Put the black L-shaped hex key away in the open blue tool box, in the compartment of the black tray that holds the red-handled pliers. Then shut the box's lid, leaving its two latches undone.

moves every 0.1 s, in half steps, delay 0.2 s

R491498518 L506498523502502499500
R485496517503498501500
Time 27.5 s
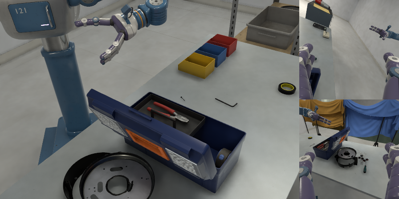C538 R324594439594514470471492405126t500425646i512574647m488574647e244566536 L450598454417513446446457573126t500575645i512426647m488426647e506572570

hold
R491500518503500501500
R492498520
hold
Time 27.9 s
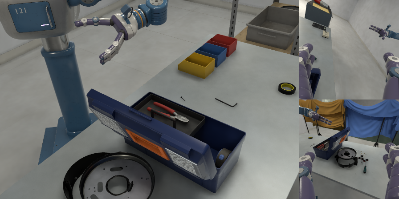C538 R324594439595514471472491405126t500425646i512574647m488574647e245566536 L450598454416514447447458573126t500575645i512426647m488426647e505570569

L505498525
hold
hold
L507500524t500499500i500501500m500501500
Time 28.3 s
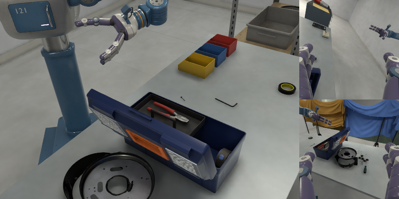C538 R324594439595514471471492405126t500425646i512574647m488574647e245566536 L450598454416513447447457573126t500575645i512426647m488426647e505570569

L520508522506498501500t500488500i500512500m500512500
L535520519509494499500
L551532518514492495500t500489500i500511500m500511500
L565542516518490495500t500493499i500510499m500510499
L574550512521488495500t500494500i500511500m500511500
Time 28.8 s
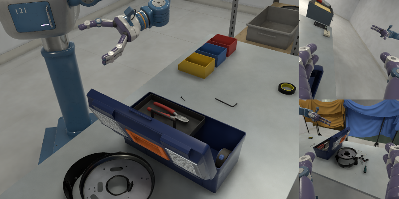C538 R324594439595514471471492405126t500425646i512574647m488574647e245566536 L453600454418515445445456571113t500566646i512436647m488436647e506572569

L580556510523486494500t500494500i500511500m500511500
L585556507524486493500t500494500i500512500m500512500
L587554506524484493500t500493500i500512496m500512496
L584554510526484492500t500492500i500512492m500512492
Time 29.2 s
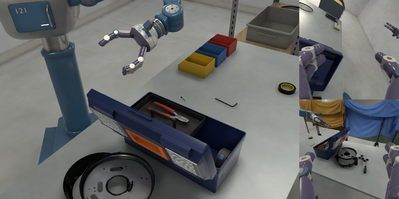C538 R324594439595514471471492405126t500425646i512574647m488574647e245566536 L469612451423526441438448559093t500558646i512447647m488447647e507575568

L583554515526484492500t500492500i500514485m500514485
L584554523526484489500t500491497i500511487m500511487
L585554529528484488500t500491494i500510492m500510492
L583552532528484488500t500491490i500509497m500509497
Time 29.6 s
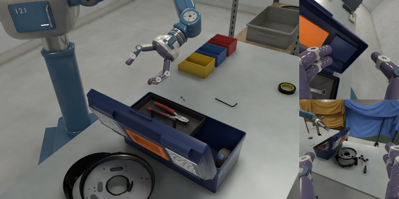C538 R324594439595514470471492405126t500425646i512574647m488574647e245566536 L488626449431540439430442541069t500549646i512464639m488464639e506573562

L584552537530482487500t500488486i500506499m500506499
L583552542530482487500t500489489
L581548546531482488500t500491494i500502500m500502500
L580544552533482487500t500494498
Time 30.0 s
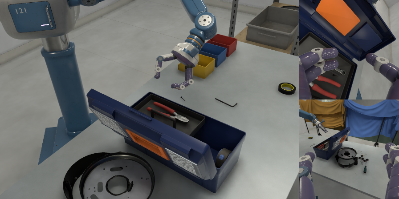C538 R324594439595514470471492405126t500425646i512574647m488574647e245566536 L507640453442557442422441520045t500537636i512475631m488475631e505574557

L579540558531480486500t500495500
L577538566533478484500t500503502i500502499m500502499
L574534573533478484500t500497500i500500499m500500499
L573530574531478486500i500499500m500499500
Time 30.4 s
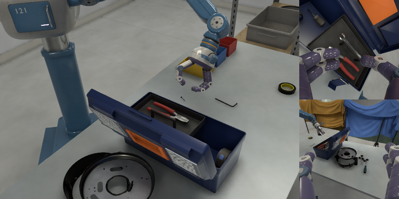C538 R324594439595514470471492405126t500425646i512574647m488574647e245566536 L523650460453572449416445500034t500528629i512477631m488477631e505576554

L572528576533476484500t500496499i500499501m500499501
L566524578532476483500
L567520583532476483500
L565514587530474484500
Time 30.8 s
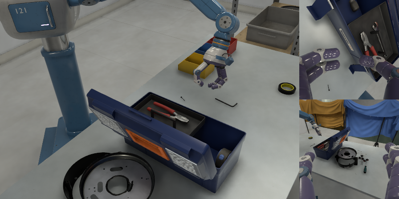C538 R324594439595514471471492405126t500425646i512574647m488574647e245566536 L543661475470588463414458471031t500525630i512477630m488477630e506579553

L562510591529472482500
L558506591526472482500
L556504588526474482500
L546504577523478484500
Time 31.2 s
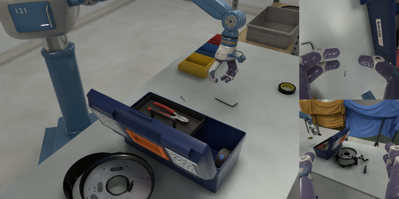C538 R324594439595514471471492405126t500425646i512574647m488574647e245566536 L559666492486597480418477448031t500524630i512477631m488477631e507582554

L535502565520482486500
L525500551516486489500
L514498539512490492500
L502496528507494495500
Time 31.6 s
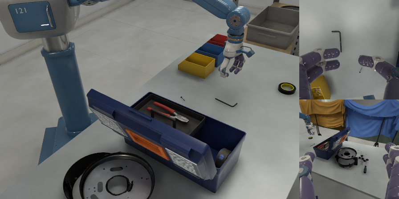C538 R324594439595514471471492405126t500425646i512574647m488574647e245566536 L572669507498600495426495432031t500524630i512477631m488477631e507585555

hold
hold
hold
hold
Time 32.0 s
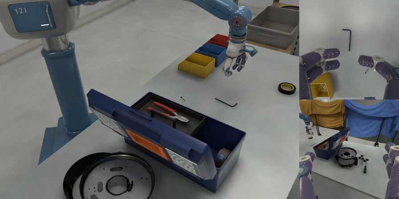C538 R324594439595514471471492405126t500425646i512574647m488574647e245566536 L575670511501600501430502429031t500524630i512477631m488477631e507586552

hold
L487490514
hold
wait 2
R491500518
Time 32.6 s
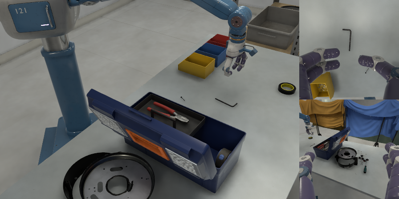C538 R324594439595514471471492405126t500425646i512574647m488574647e245566536 L575669511502600501430502429031t500524630i512477631m488477631e507586553

R491508518e532464466 L488500511e493512468
R489520520e532480466 L488514511e493526468
R489534520e532494466 L489530512e492542467
R491546518e531500464 L489542512e491550462
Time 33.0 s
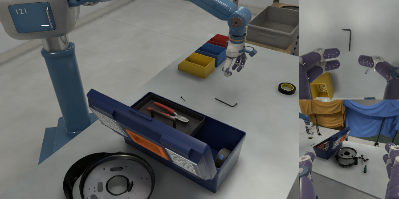C538 R324595439595514471471492405126t500425646i512574647m488574647e245566536 L575671511502600501430502429031t500524630i512477631m488477631e507586553

R491550518e530502462 L490544510e491552462
R491546518e531500464 L490538510e492550464
R491544518e531500464 L491536511e492550467
R491540518e532498466 L491534511e492548467
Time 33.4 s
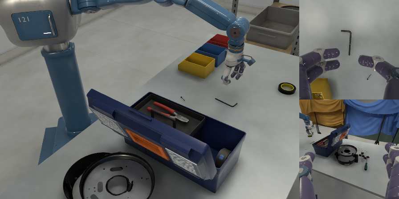C538 R324606439595514471471492405126t500425646i512574647m488574647e245575536 L575681511501600501430502429031t500524630i512477631m488477631e507595553

R491538518e531498467 L490534510e493546468
R491536518e531498467 L490532510e491546470
R490534517e531498467 L490528510e492544471
R490528517e532496468 L489522512e493542476
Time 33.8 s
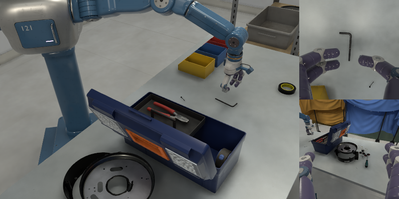C538 R324614439595514470471492405126t500425646i512574647m488574647e245584535 L575690511502600501430502429031t500524630i512477631m488477631e507605552

R493514517e530482470 L489508512e493528476
hold
hold
hold
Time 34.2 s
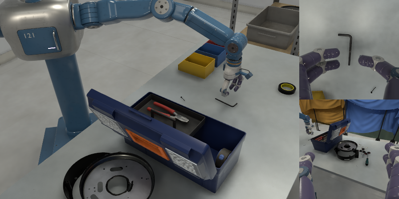C538 R324620439594514470471492405126t500425646i512574647m488574647e245591536 L575695511502600501430502429031t500524630i512477631m488477631e507612553

L490494510
Lt500498500i500503500m500503500
L488506511499500498500t500496500i500505500m500505500
L486522512498500497500t500496500i500505500m500505500
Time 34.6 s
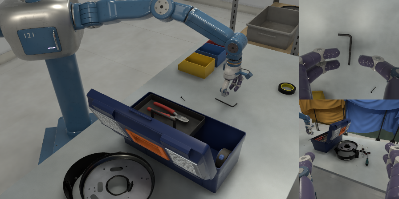C538 R324620439595514471471492405126t500425646i512574647m488574647e245591536 L575695511501600501430502429031t500524630i512477631m488477631e507612553

L486534512498500494500t500496500i500505500m500505500
L486542512497500492500
L488536511t500497500
L490528510498500497500t500500499i500502499m500502499
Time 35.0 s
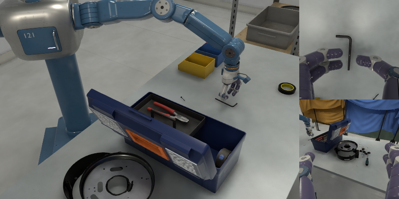C538 R324620439595514471471492405126t500425646i512574647m488574647e246591536 L574702511504600500429503429021t500520630i512482631m488482631e507613554

L490520510498500497500i500501500m500501500
L490516510t500499500
L491514508
L491512508
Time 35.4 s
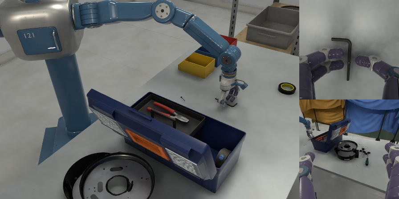C538 R324620439594514471471492405126t500425646i512574647m488574647e246591536 L574710512506600499429503429018t500519629i512484631m488484631e507615553

L491506508
hold
Lm500499501
hold
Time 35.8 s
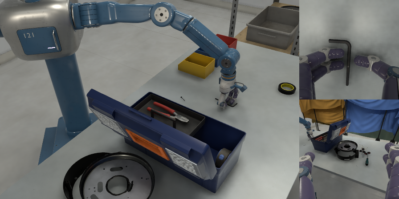C538 R324620439595514471471492405126t500425646i512574647m488574647e245591536 L574713511507600498429504429016t500517629i512484631m488484630e507617551

Lt500499501i500503500m500501501
Lt500496501i500505500m500504501
Li500505500
Li500505500m500504501
Lt500497501i500505500m500504501
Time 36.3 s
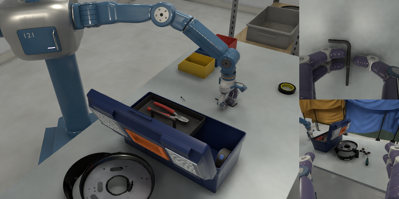C538 R324620439595514471471492405126t500425646i512574647m488574647e246591536 L574713511507600498429503429013t500516629i512486631m488485630e507617551

Li500505500m500504501
Lt500497501i500505500m500504501
Lt500497501i500504500m500504501
Lt500502501i500501500m500504501
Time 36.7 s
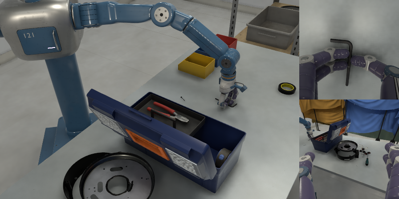C538 R324620439595514471471492405126t500425646i512574647m488574647e246591536 L574713511507600498429503429002t500511629i512493631m488491630e507617551

Lt500501500i500501499m500499500
Lt500499499i500503498m500501499
Lt500497499
hold
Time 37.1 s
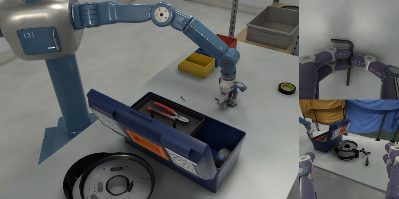C538 R324620439595514471471492405126t500425646i512574647m488574647e246591536 L574713511507600498429504429000t500511629i512494631m488493630e507617551

hold
L492490510
L492480510
L492472510
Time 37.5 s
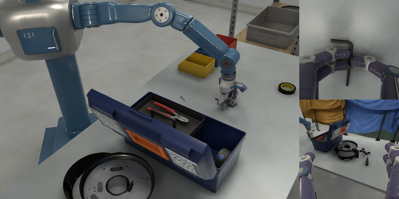C538 R324620439595514471471492405126t500425646i512574647m488574647e246591536 L574713511507600498429503429000t500511628i512494630m488493629e507617551

L491466511
L491456511m500502500
L488446508
L482436495499498498500i500503499
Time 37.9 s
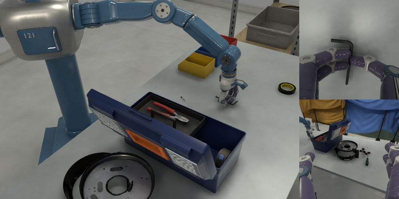C538 R324620439595514471472492405126t500425646i512574647m488574647e246591536 L574709511507600498429503429000t500510629i512494631m488493630e507615554

L470430477
L456434457494496499500
R490498517 L446442440491496497500
L442446438491496497500
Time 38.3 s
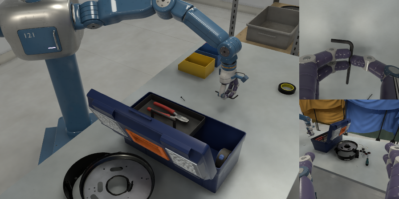C538 R324620439595514471472492404126t500425646i512574647m488574647e246591536 L571696506508600497430503429000t500511629i512494631m488493630e508610560

L441444439491496497500
L439440440489496495500t500496498
L438438446489496495500
L437436451488494496500
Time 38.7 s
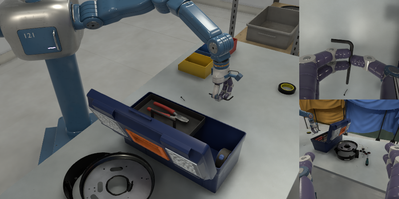C538 R324620439594514471471492405126t500425646i512574647m488574647e245591536 L560685488511599490432501426000t500511629i512494631m488493630e506603559

L434436453487494495500
L434434461487496495500
L437436468488496496500
L443442474488496496500
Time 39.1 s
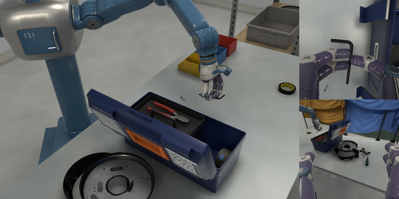C538 R324620439595514471471492405126t500425646i512574647m488574647e245591536 L548672473517597482435497424000t500510629i512494631m488493630e504594559

L451452482491496497500
L463462492492498498500
L474474498494498499500
L487486506
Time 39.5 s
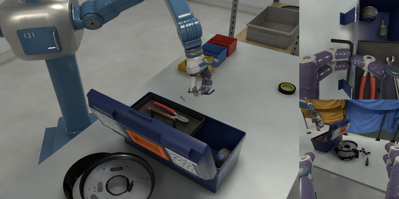C538 R324620439595514471471492405126t500425646i512574647m488574647e245591536 L537661466521595476437494423000t500510629i512494631m488493630e500586560

L495496511498500501500
hold
hold
hold
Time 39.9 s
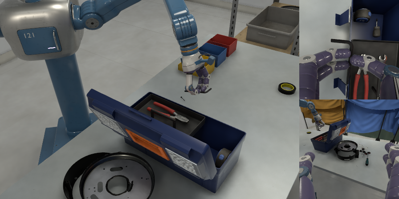C538 R324620439595514471471492405126t500425646i512574647m488574647e245591536 L534657463522594473437492422000t500510629i512494631m488493630e499584560

hold
hold
L500498514
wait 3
L488510504504500502500
L476522487508502502500
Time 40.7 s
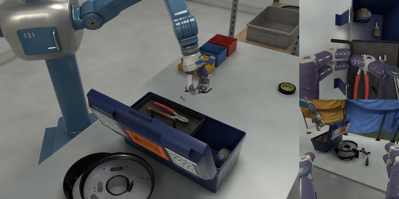C538 R324620439595514471471492405126t500425646i512574647m488574647e245591536 L534657463522594472437492423000t500510629i512494631m488493630e499584560

L466532472511504502500
L458540464512506504500
L455544463512506504500
L461540468509504503500
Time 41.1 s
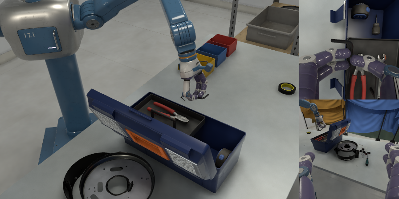C538 R324620439594514470471492405126t500425646i512574647m488574647e245591536 L531661460521595476437495423000t500510629i512494631m488493630e494580550

L471536479507502503500
L482532491504502502500
L489532498
L494532502500500500500
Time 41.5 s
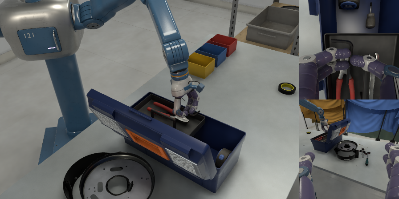C538 R324620439594514470471492405126t500425646i512574647m488574647e245591536 L522672450517597485434500425000t500510629i512494631m488493630e486580532

L496530505
L497522507
L500510510
hold
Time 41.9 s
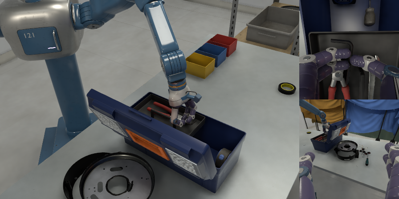C538 R324620439594514470471492405126t500425646i512574647m488574647e245591536 L520679448517598486433501426000t500510629i512494631m488493630e484583527

hold
L500496510
Lt500497498i500502500m500502499
Lt500499500i500501500m500501500
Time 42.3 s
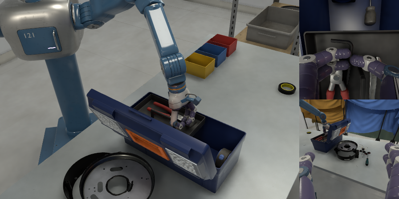C538 R324620439595514471471492405126t500425646i512574647m488574647e245591536 L520681448517597485433500426000t500510629i512494631m488493630e484583527

Lt500501500i500499500m500499500
Lt500503500i500497500m500496500
Lt500506500i500494500m500494500
Lt500506500i500490499m500492500
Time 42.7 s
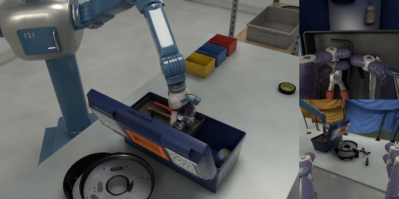C538 R324620439595514471471492405126t500425646i512574647m488574647e245591536 L520681448517597485433500426000t500511630i512494632m488493631e484583527

Lt500504500i500492499
hold
Li500498500
Lm500498500
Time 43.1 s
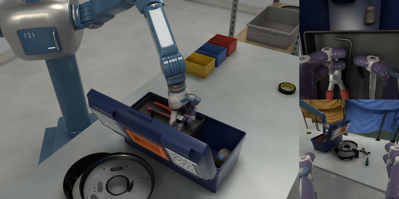C538 R324620439595514471471492405126t500425646i512574647m488574647e245591536 L520681448517597485433500426013t500517630i512486631m488486630e484583527

hold
hold
Lm500499501
hold
